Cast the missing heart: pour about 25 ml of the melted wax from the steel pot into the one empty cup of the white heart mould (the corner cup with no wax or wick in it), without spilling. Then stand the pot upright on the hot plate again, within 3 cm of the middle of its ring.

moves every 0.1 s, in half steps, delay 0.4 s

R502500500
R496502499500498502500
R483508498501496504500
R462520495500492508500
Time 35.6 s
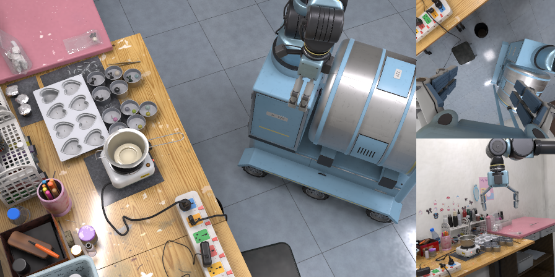C560 R568798461500600500539500592120

R436534493501486514500
R416544494502482518500
R403548493501480520491
R395550493501480522500
R395552491502478524477
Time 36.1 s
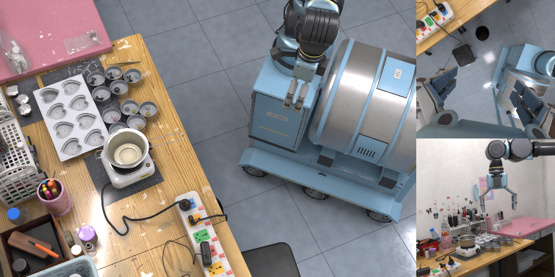C560 R560802461495600500534502594120

R395552491502478524500
R395552491500478525484
R395552491502478524500
R397552491502478524484
R397550493502478524500
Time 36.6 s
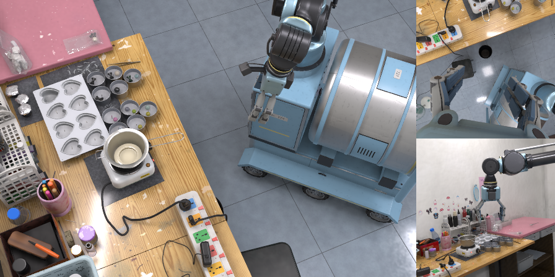C560 R534815460478597499516505599097

R395550491500478523493
R395550491501478522500
R395552491502478524500
R401548492502480524500
R407544492501482522500
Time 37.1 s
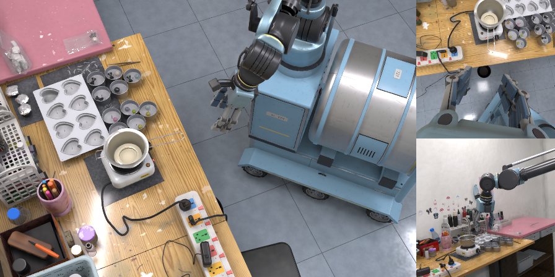C560 R505830458459591493494504600066

R426536494500484516500
R451524494501488512500
R475512498
hold
hold
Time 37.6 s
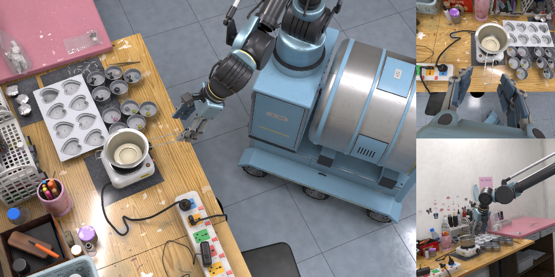C560 R483840457447584488478501598066

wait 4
R503498497
hold
hold
hold
R492496502498500500494
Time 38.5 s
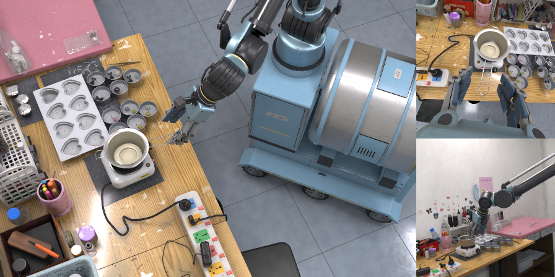C560 R480842457445582487476500597066

R478500503
R469526501
R468556496
R473568492
R480562493
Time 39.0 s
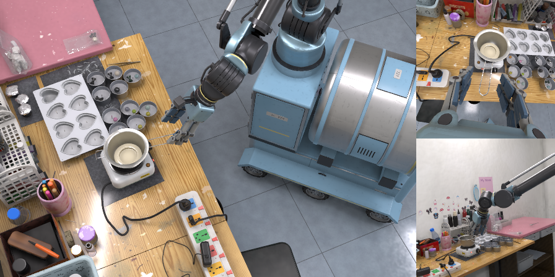C560 R478842457444582486476500597060

R488544495
R493526498
R498510499
hold
hold
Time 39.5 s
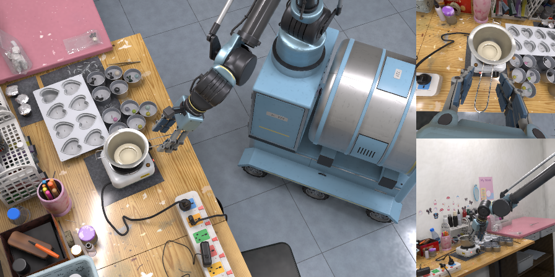C560 R471856456444582486476500597060

R504498499502500500460
R504498499502500500460
R502498500500500500460
R502498500500500500460
R502498500500500500471
hold
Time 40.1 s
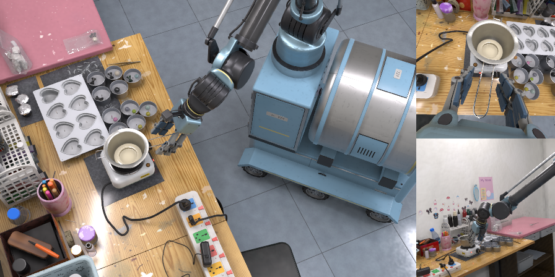C560 R471857456445582486476500597057

hold
R501492498
R502482500
R499466502
R497456505
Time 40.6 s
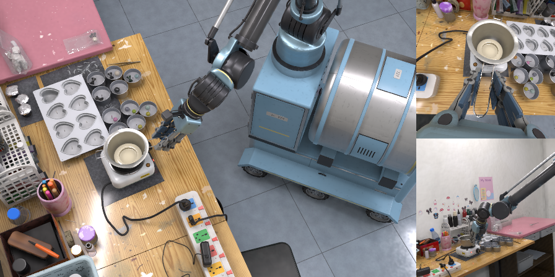C560 R471857456445582486476500597028

R495460505
R495472505
R497486503
hold
hold
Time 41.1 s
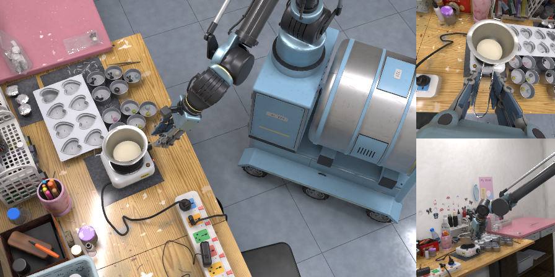C560 R470850457445583486476500597028

hold
R495498505499498502500
R489496513499496502500
R474494529500494502500
R463494540500490502500
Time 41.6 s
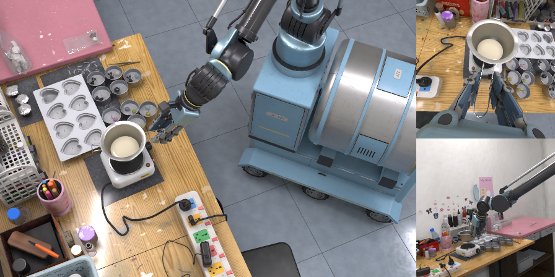C560 R469849457445582486476500597028

R446494557499488502500
R434494566496486501500
R426496574494486500500
R422498577489486497500
R423500579484486496500
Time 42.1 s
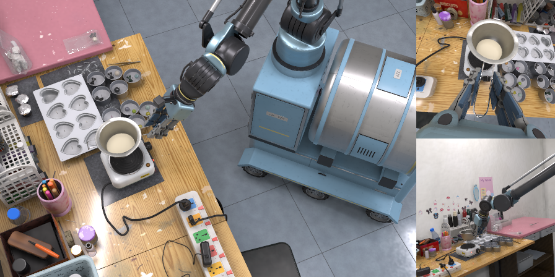C560 R463848464446582483470500595028

R422500577484486494500
R422504575482488494500
R422506573482488492500
R420510576482488492500
R422514575481486490500
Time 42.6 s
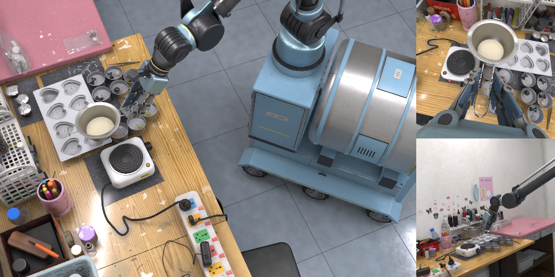C560 R444848483452582468458511590028

R422518573479486489500
R425522570478486487500
R431526563480486485500
R439528554480488485500
R453526543483490488500
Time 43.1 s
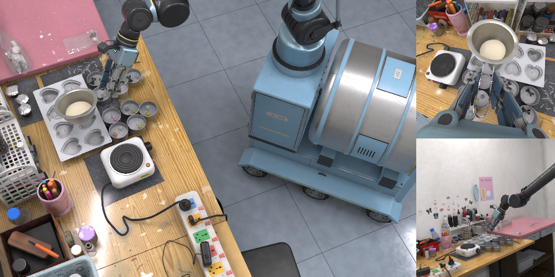C560 R424851502464578449449529581028

R467520533487492491500
R480514519492494494500
R488508511495496495500
hold
R500498500498500500500
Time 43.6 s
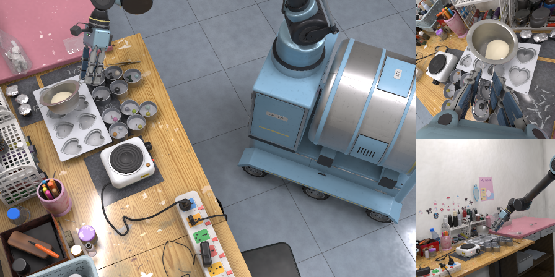C560 R409858517480571433445549568028

hold
R502498500498500500500
R502496500
hold
hold
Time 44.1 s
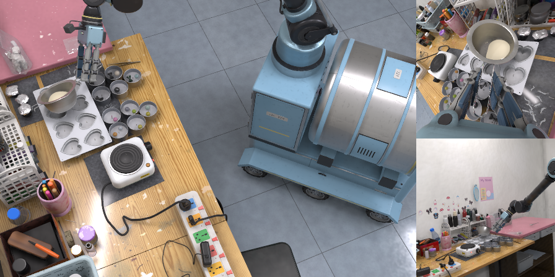C560 R406860519484570430445553565028

hold
hold
hold
hold
hold
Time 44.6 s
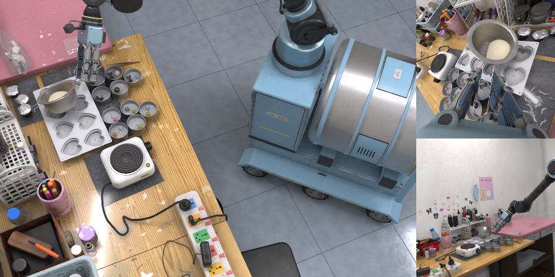C560 R406860519484569430446553565028

R500498500495498497500
R499498502492498494500
R495498505487498491500
R493498506485500489500
R493498506485500489500
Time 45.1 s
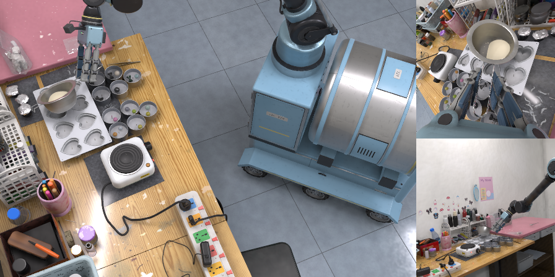C560 R406860519484569430446553565028

R495498505489500490500
R500498502492500494500
R500498500493500496500
R500498500495500497500
R499498502495500497500
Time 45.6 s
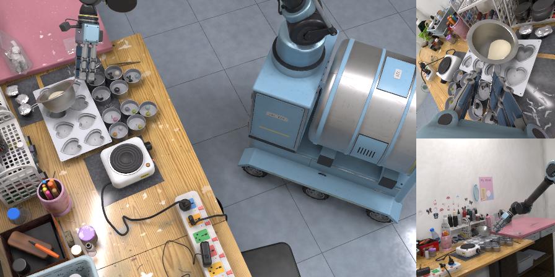C560 R405861521491563422450565558028

R500496502495500497500
R500496502495500497500
R500496500495500497500
R500498500495500497500
R500498502495500497500
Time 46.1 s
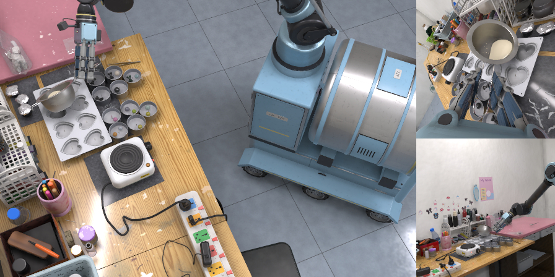C560 R404861521494559420453569555028

R500498502495500497500
R499498502495500497500
R498498500493500498500
R500496500493500498500
R500496500495500495500
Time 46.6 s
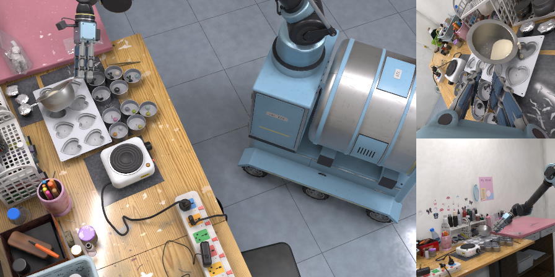C560 R404861522496557418455573552028

R500496502495500495500
hold
R502496500
R503496497503500505500
R505496495511500512500
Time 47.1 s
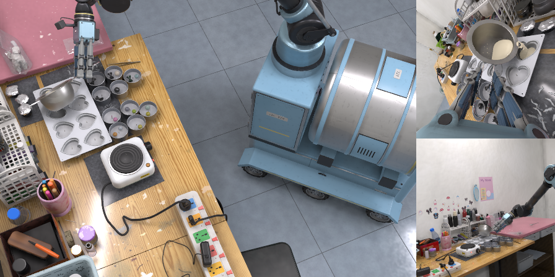C560 R403861522498553415458577549028

R508496492519500518500
R512494489521500519500
R510494491521500519500
R507496494517500516500
R505496495512500514500
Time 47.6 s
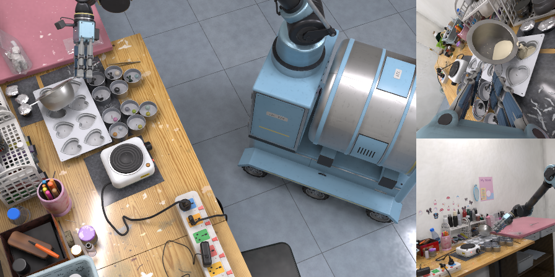C560 R404861522496556417455573552028

hold
hold
hold
hold
hold
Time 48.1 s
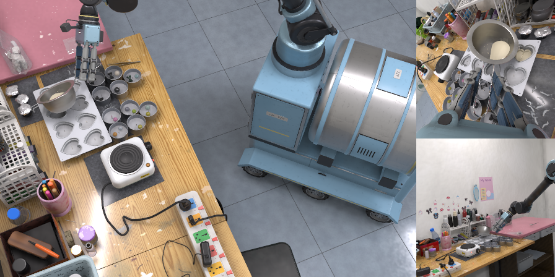C560 R405860520487567427447557562028

hold
hold
hold
hold
R500498500495500497500
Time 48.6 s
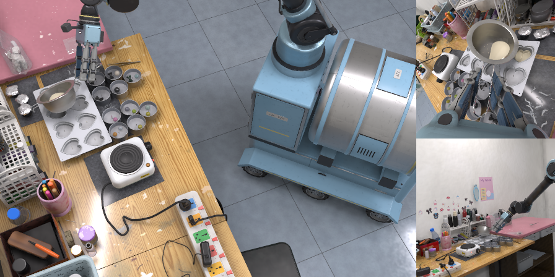C560 R405860520487567427447557562028

R499498502490500492500
R497498505484500487500
R496498507482500486500
R495498505484500485500
R497498505487500489500
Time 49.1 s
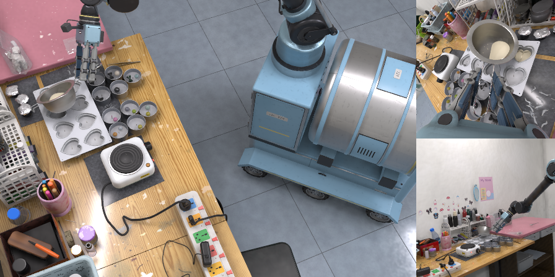C560 R405861520488566426448559561028

R497498503490500492500
R499498504490500494500
R499498502490500494500
R499498502490500494500
R499498502492500494500
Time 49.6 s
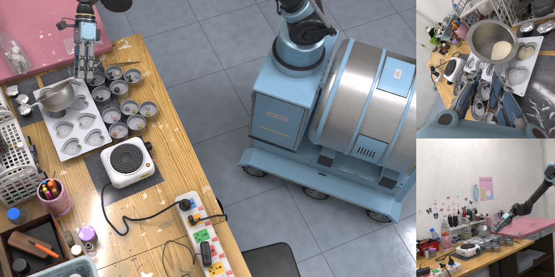C560 R404861522495557418455572553028

R499496502494500493500
R500496500498500499500
R503496497503500503500
R507496494511500512500
R508496492517500518500
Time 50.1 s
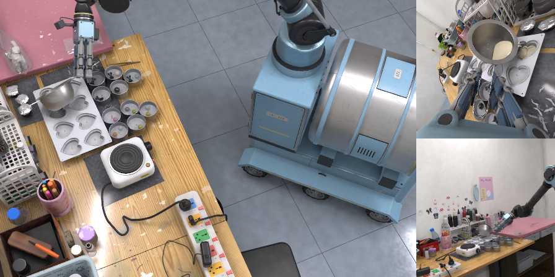C560 R403861522498551414459578547028

R510494489520500522500
R510494489521500519500
R509496494518500516500
R505496495511500512500
R503496497
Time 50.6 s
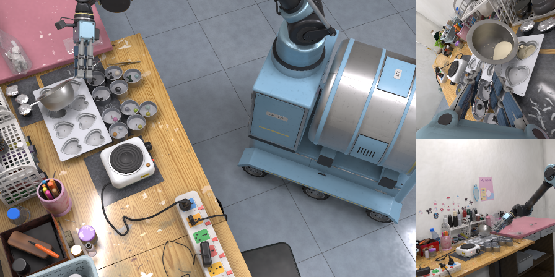C560 R404861521495558418454571553028

hold
hold
R502496500500500502500
hold
hold
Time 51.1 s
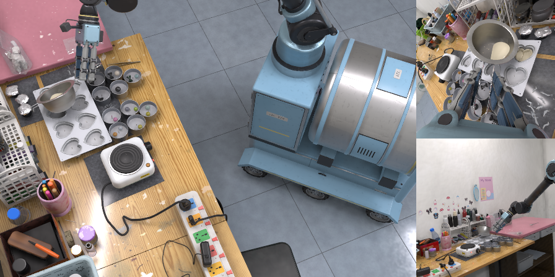C560 R405861520489566425448560561028

R500498500
hold
hold
hold
hold
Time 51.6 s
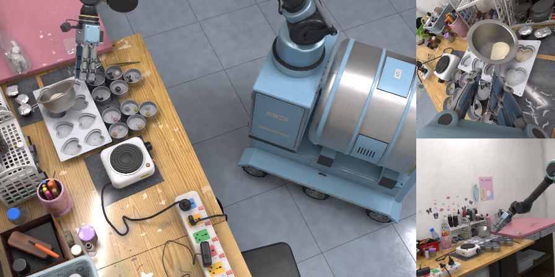C560 R405860520488566426447559561028

hold
hold
hold
hold
R507492496500502502500
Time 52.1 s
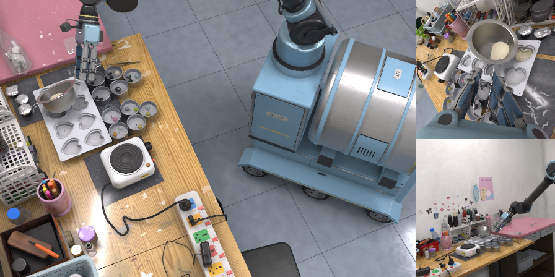C560 R405861520488566426448559561028

R512488491503504503500
R524478480508506508500
R535474468514508513500
R552468452518510516500
R563468441523512519500
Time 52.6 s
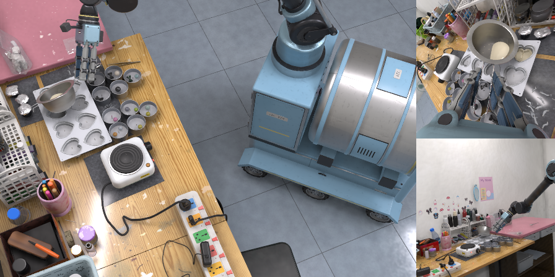C560 R406860520488566426448559562028

R573470430526514520500
R578474427526516520500
R580478424523516519500
R582480424523516517500
R582484424524514515500
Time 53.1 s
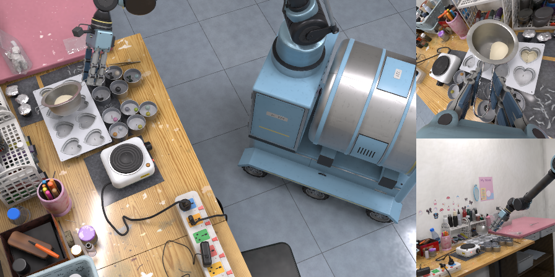C560 R416854509474575439448542574028

R581486422524514513500
R579488422519514512500
R579490422517514510500
R578494423514514507500
R579496420514516505500
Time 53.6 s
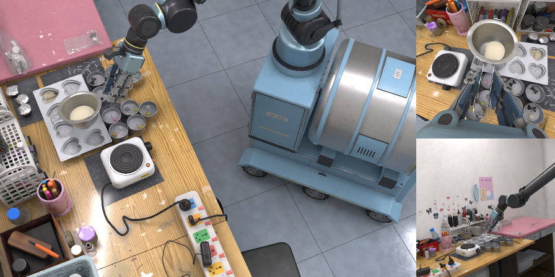C560 R436850490455581462455516588028

R577500421509516502500
R576506423502514501500
R567514432498512500500
R556522445498508500500
R538528464
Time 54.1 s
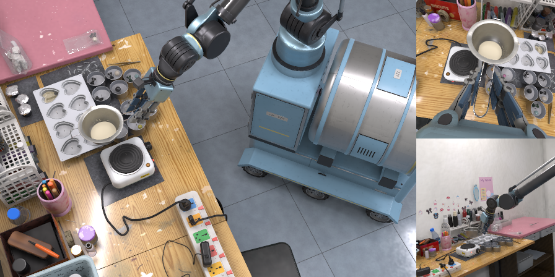C560 R457848468445582483469500595028

R522532480
R510526491500500500500
R505520497
hold
R502502500500500500500
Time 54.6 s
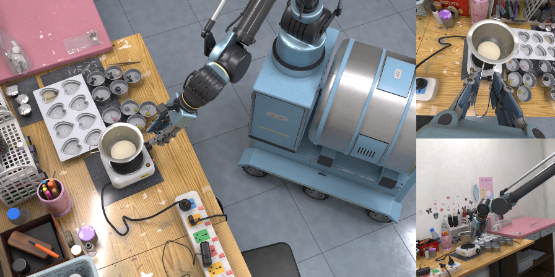C560 R468853456444582486475500597028

hold
hold
hold
R502498500502502500531
hold
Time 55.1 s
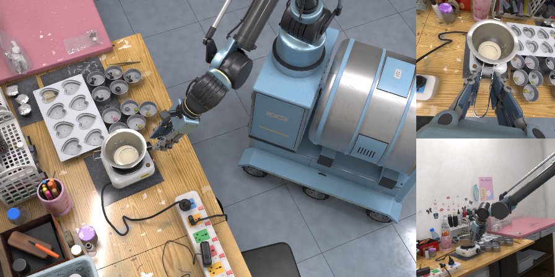C560 R469857456445582486475500597028

hold
hold
R504494499500500502507
R506484500
R515464502500500500540
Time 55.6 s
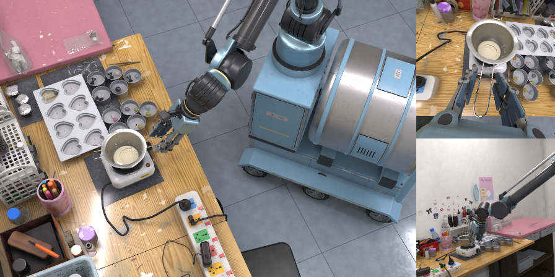C560 R469857456445583487476499597060

R526444506500500500540
R539426509500500500540
R550416510500500500521
R555418513
R555426513
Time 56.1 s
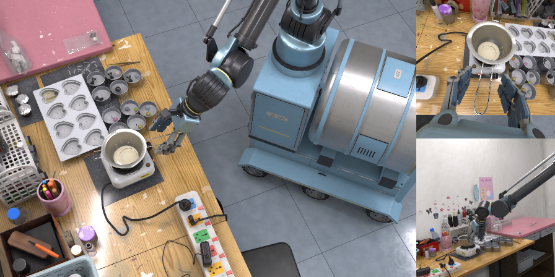C560 R470853456445582487476499597087

R546442511
R533460508
R519480503
R510492500
R504498499
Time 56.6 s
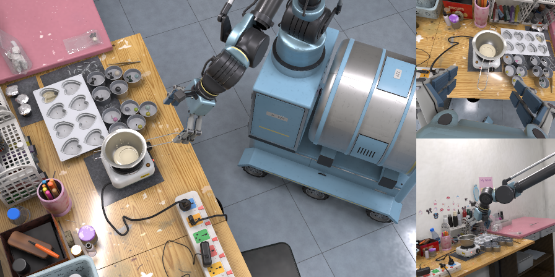C560 R483833459445582487476499597120

hold
hold
hold
hold
hold
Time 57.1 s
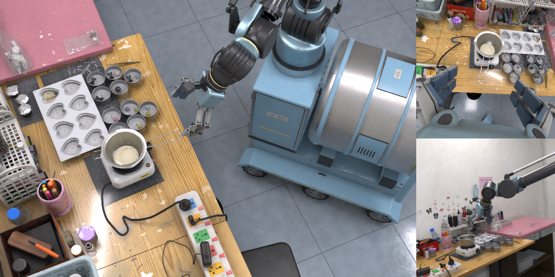C560 R486830460445582487476499597120

hold
hold
hold
hold
hold
